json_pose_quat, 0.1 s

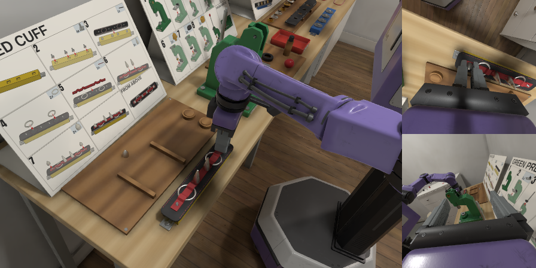R 563 -84 276, 2 100 -7, 98 -3 -22, 94. L 412 370 51, 0 0 -100, -7 100 0, 14. Camera 303 857 574, 23 -67 -71, -91 -41 10
{"right": {"position": [0.563, -0.084, 0.276], "rotation": [0.528, -0.575, -0.453, -0.432], "gripper": 0.094}, "left": {"position": [0.412, 0.370, 0.051], "rotation": [0.001, 0.036, -0.999, -0.001], "gripper": 0.014}}

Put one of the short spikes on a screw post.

{"left": {"position": [0.412, 0.369, 0.051], "rotation": [0.001, 0.037, -0.999, -0.001], "gripper": 0.029}}
